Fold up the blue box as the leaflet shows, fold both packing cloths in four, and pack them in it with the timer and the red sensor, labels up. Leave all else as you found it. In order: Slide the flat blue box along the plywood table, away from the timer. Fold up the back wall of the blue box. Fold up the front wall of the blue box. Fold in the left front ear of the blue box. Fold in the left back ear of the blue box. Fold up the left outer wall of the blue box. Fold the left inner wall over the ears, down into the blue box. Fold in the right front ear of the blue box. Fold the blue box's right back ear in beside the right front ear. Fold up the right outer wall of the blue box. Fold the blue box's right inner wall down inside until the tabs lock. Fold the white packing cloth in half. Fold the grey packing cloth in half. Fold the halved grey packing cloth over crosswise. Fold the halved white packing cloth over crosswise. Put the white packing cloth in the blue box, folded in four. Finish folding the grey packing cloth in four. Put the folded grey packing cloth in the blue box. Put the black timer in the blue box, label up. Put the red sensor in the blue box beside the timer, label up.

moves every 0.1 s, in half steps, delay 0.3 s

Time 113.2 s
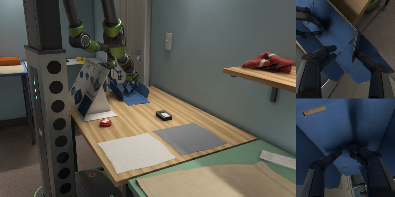C519 R467636680481593532404490473018t500482646i512517646m488517646e452535586 L441623708534589471425544550045t500532645i512470647m488470647e391546644

L514496478502532494500
Rt500492503 L511496479501532496500
L508498476498532496500
L507496475497532498500
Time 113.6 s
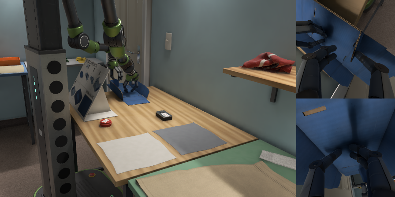C519 R467636680481593532404490473018t500482646i512517646m488517646e452535586 L443622704530589466439545565044t500531645i512470647m488470647e391547642

L504496475495532496500
L502496474495532496500
Ri500499501 L501496473495532496500
L501498473494532498500
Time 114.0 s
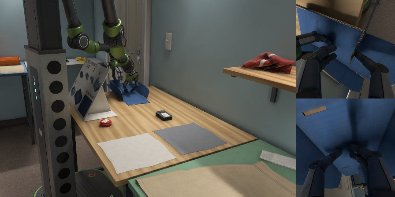C519 R467636680481593532404490473018t500482646i512517646m488517646e452535586 L444622700525588461452547574044t500531645i512470647m488470647e390547640

L499498472494532498500t500499500
L496500469494532498500
L493500467494532498500
Rt500493503 L490500467494532498500
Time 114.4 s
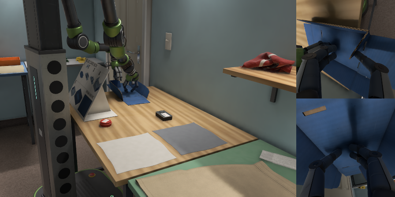C519 R467636680481593532404490473018t500482646i512517647m488517646e452535586 L444621696519587454467550580044t500531645i512470647m488470647e390547639

L490500467494530498500
L491502475496522499500
hold
Lt500500501
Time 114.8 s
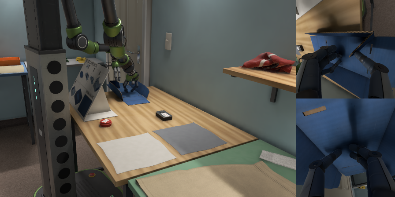C519 R467636680481593532404489473018t500482646i512517647m488517646e452534586 L443621690510585448484553583044t500531645i512470647m488470647e389548637

Lt500501500
Ri500499500
hold
hold
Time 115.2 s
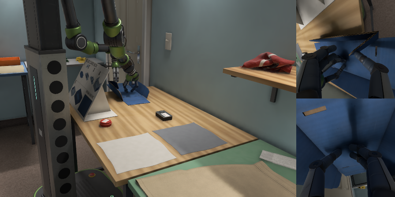C519 R467636680481593532404489473018t500482646i512517647m488517646e452534586 L442621688507584446490554584044t500531646i512470647m488470647e388548636

hold
Rt500493502
L498500499
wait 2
Rt500494503
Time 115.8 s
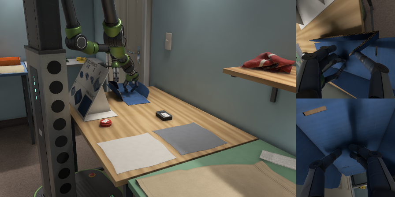C519 R467636680481593532404490473018t500482646i512517647m488517646e452534586 L442621688507584446490554584045t500532645i512470647m488470647e388548636

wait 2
Lt500499500
Ri500499499
hold
Rt500494502
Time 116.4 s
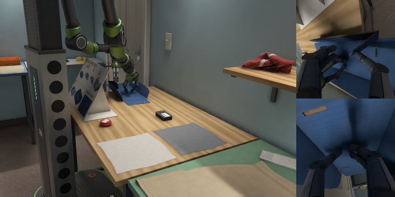C519 R467636680481593532404490473017t500482646i512517646m488517646e452534586 L442621688507584446490554584044t500531645i512470647m488470647e388548636

hold
Ri500501500
Rt500493503i500501501
hold
Lt500501500
Rt500493503
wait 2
Ri500502502
hold
Rt500492503
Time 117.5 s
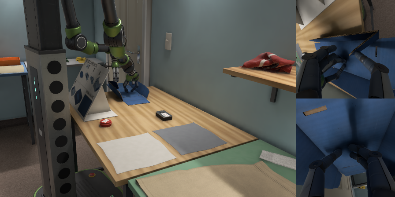C519 R467636680481593532404490473017t500482645i512515646m488517646e452534586 L442621688507584446490554584045t500532645i512470647m488470647e388548636

Ri500503502 Lt500499500
Rt500493503
Ri500504502
hold
hold
Ri500505502
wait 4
Ri500506502 L505500519502494501500
Rt500492503 L511498539504486501500
L513496555504480501500
L509494560506480499500
Ri500507502 L504492561507488498500
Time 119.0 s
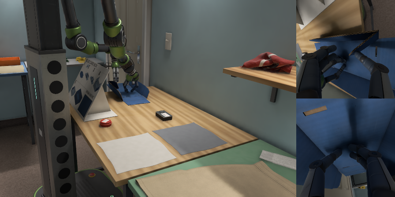C519 R467636680481593532404489473016t500483646i512515646m488517646e452534586 L442621689507584447488554584044t500531645i512470647m488470647e389548638

L499486560510496497500
L496482560510502497500
L496480558508504496500
Ri500507502 L504482554509506495500
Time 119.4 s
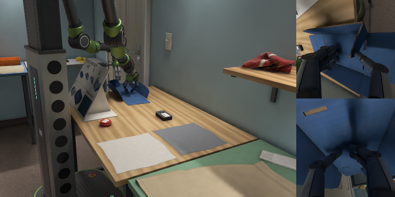C519 R467636680481593532404489473016t500483645i512516646m488517646e452534586 L444620699513586451481551584044t500531645i512470647m488470647e392546643

L512486550509510492500
Rt500491503 L523490545510514490500
Ri500507502 L532490547510516487500
L540492546510516487500
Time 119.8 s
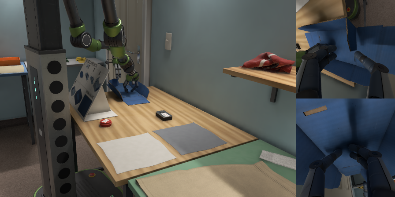C519 R467636680481593532404490473016t500483645i512516646m488517646e452534586 L444617709514588455484547587044t500531645i512470647m488470647e394545648

L545492547510516487500
L548494542509518489500
L552496537510518487500
L556500533509518489500
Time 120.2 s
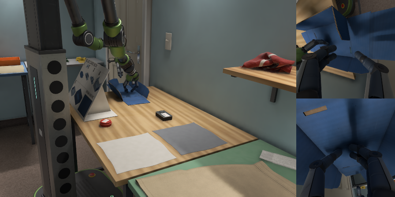C519 R467636680481593532404490473017t500483645i512517646m488517646e452534586 L450616718516589458497543590044t500531645i512470647m488470647e397542653

L561504529507518488500
Rt500490503 L562510525507518488500
L560516521506516489500
L546524513506514492500
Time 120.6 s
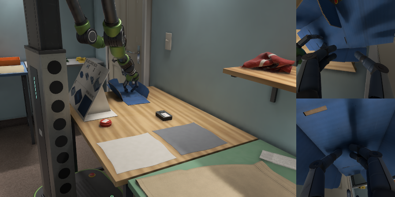C519 R467636680481593532404490473017t500483645i512517646m488517646e452535586 L459615724518590461509538592044t500531645i512470647m488470647e402539660

L532530504505512494500
L517544498504510495500
Ri500505502 L506554492
L487546487500502500500
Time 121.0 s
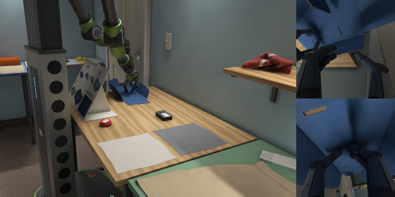C519 R467636680481593532404490473017t500483645i512517646m488517646e452535586 L468618727519590461519535592044t500531645i512470647m488470647e408534666

L469526481499500504500
L455502480498498509500
L451486478497498513500
L455482476496492515500
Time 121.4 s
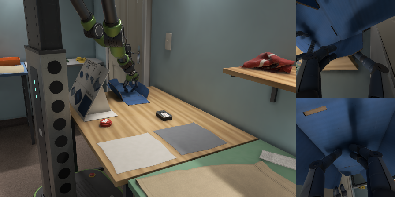C519 R467636680481593532404490473017t500483645i512517646m488517646e452535586 L467627725518590461522535591044t500531645i512470647m488470647e408533667

Ri500505503 L462484474493486515500
L472486471492482514500
L479488469492480514500
L487490467493478512500
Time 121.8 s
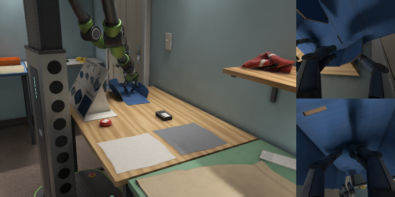C519 R467636680481593532404490473017t500482645i512517646m488517646e452535586 L460625722513591460518537591045t500532646i512470647m488470647e404538660

L492492468494476511500
L498494470495476509500
L499494472494476508500
L504494472494474508500
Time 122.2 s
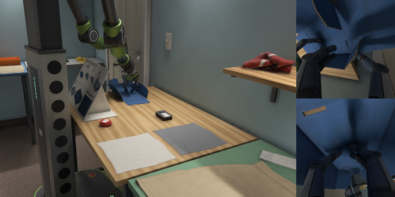C519 R467636680481593531404489473018t500482645i512516647m488517646e452534586 L456622716512590458502542591045t500532646i512470647m488470647e402540656

L505494474495474506500
L508496473495474506500
L510496475494474505500
Ri500506502 L514496475492474504500
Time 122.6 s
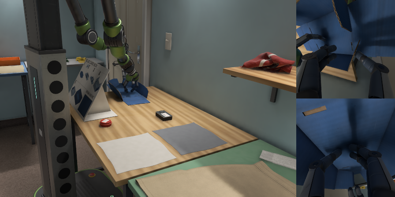C519 R467636680481593531404489473018t500482645i512516647m488517646e452534586 L457621712514589457488544589045t500532646i512470647m488470647e401542653

L515494477493474502500
L517494478493476502500
L517496481493476502500
L519498482493474502500
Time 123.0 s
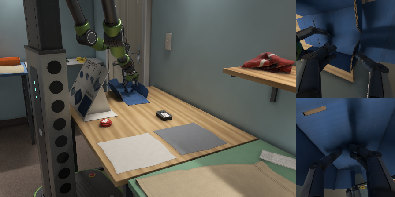C519 R467636680481593531404489473018t500482645i512517647m488517646e452534586 L459621707519588457472547584045t500532646i512470647m488470647e401542652

L520498480493474502500
L522500481494474501500
Rt500491503 L522500484494474498500
L524502485495474496500
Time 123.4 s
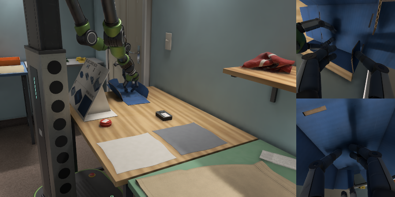C519 R467636680481593531404489473018t500482645i512517647m488517646e452534586 L462620704523587457460549578045t500532646i512470647m488470647e402542651

L525502487495474496500
L528502486495474496500
Rt500492503 L529502489495476496500t500499500
L520502493497482498500
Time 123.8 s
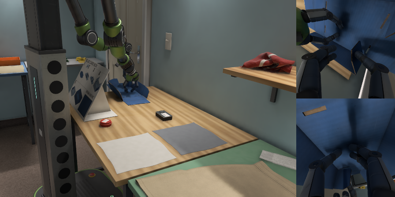C519 R467636680481593531404489473018t500482645i512517647m488517646e452534586 L466620702531586458450552569045t500532646i512470647m488470647e402542650

hold
hold
Rt500492504
hold
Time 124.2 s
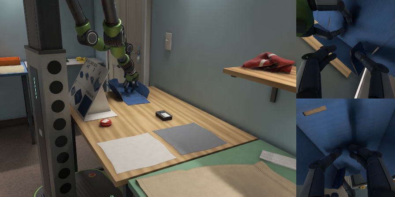C519 R467636680481593531404489473017t500482645i512517647m488517646e452534586 L470620700537584461442554561045t500532646i512470647m488470647e403542650

hold
Rt500491503
hold
hold
Ri500504501
Rt500490502
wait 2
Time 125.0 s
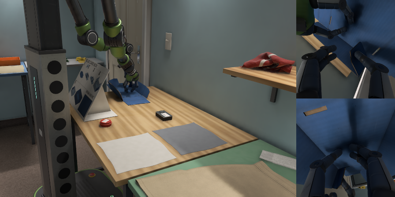C519 R467636680481593532404490473017t500482645i512517646m488517646e452535586 L470620700538584461442554560044t500531646i512470647m488470647e403542650

hold
hold
Rt500491503
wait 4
Ri500504502
hold
hold
Rt500491504 Lt500500499
hold
hold
Rt500491503
hold
Lt500500501
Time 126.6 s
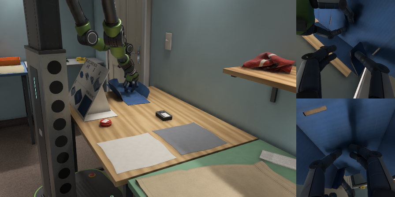C519 R467636680481593532404490473017t500483646i512517647m488517646e452535586 L470620700538584461442554560045t500532645i512470647m488470647e403542650

hold
Lt500499501
L491500505502506501500
L471500515505514504500
R498524486 L455498526506520505500
R500524487i500503501 L447498533506522505500
L446496537508522503500t500502500i500498500m500498500
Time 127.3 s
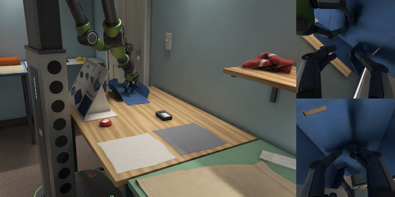C519 R467636680481593532404490473017t500483646i512517647m488517646e452535586 L469620701537584461442554562044t500531646i512470647m488470647e403542650

Rt500490503 L448490541506520502500
L450486542506516499500t500503500i500497500m500497500
L453486545504514498500i500498500
Rt500489503i500501501 L451492543505512496500t500503500i500498500m500497500
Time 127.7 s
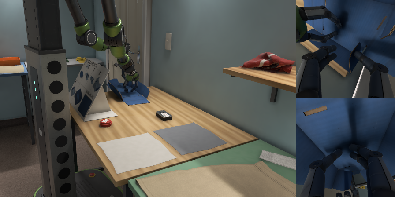C519 R467636680481593531404489473017t500483645i512518647m488517646e452534587 L460620706530587460450550571046t500532646i512469647m488469647e400543651

L450496545506510495500
L449502544506506495500t500503500i500498500m500497500
L447504543506504495500i500498500m500498500
R498524486t500488503i500500501 L447508543506504495500t500502500i500497500m500498500
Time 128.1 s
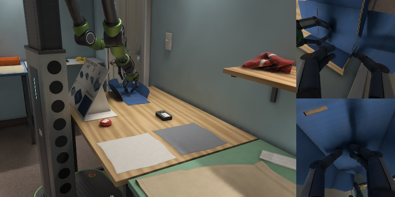C519 R467636680481593531404489473017t500483645i512518646m488517646e452534587 L452618714528587460457549576051t500535646i512467647m488467647e397543653

Ri500500502 L447510543508506496500
Rt500488504 L448512541506504495500t500502500i500498500m500498500
L451514541506504495500
L451520541506500492500i500499500
